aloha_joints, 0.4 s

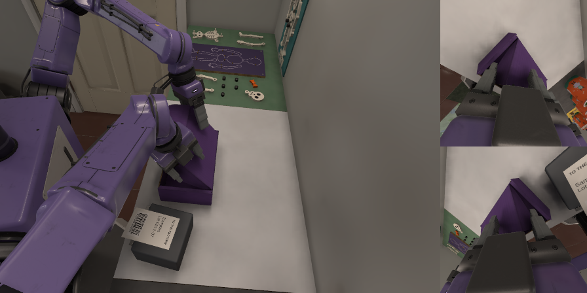R joints 152 26 61 117 -36 -75 155, 428 -12 145, 33 8 -94, -80 -51 -32, 68. L joints 159 38 41 113 -24 -70 88, 478 144 145, 22 -26 -94, 34 -88 32, 68. Torso joints 555. Base. Camera 380 -375 669, 21 60 -77, 97 -24 8
[2.772, 0.659, 0.719, 1.970, -0.418, -1.216, 1.542, 0.72, 2.651, 0.453, 1.071, 2.038, -0.623, -1.304, 2.703, 0.73, 0.555, 0.000, 0.000, 0.000]

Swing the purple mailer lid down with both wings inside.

[2.772, 0.611, 0.706, 2.034, -0.457, -1.361, 1.677, 0.73, 2.607, 0.383, 1.072, 2.027, -0.453, -1.441, 2.715, 0.72, 0.555, 0.000, 0.000, 0.000]
